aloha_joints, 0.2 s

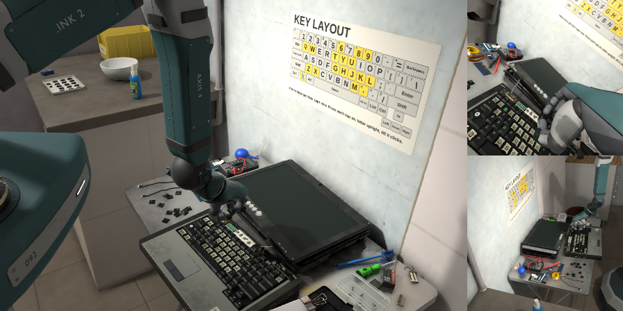R joints -51 60 120 -38 10, 340 377 114, -7 9 -99, 74 68 1, 5, tips 18 31 107, 18 60 109, 6 44 69. Torso joints 753. Base. Camera 387 -313 695, -4 86 -51, 100 5 0
[-0.888, 1.051, 2.095, -0.670, 0.183, 0.06, 0.018, 0.031, 0.107, 0.018, 0.060, 0.109, 0.006, 0.044, 0.069, 0.753, 0.000, 0.000, 0.000]

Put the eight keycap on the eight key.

[-0.830, 1.175, 2.003, -0.700, 0.169, 0.03, 0.018, 0.032, 0.106, 0.018, 0.057, 0.108, 0.006, 0.044, 0.069, 0.753, 0.000, 0.000, 0.000]
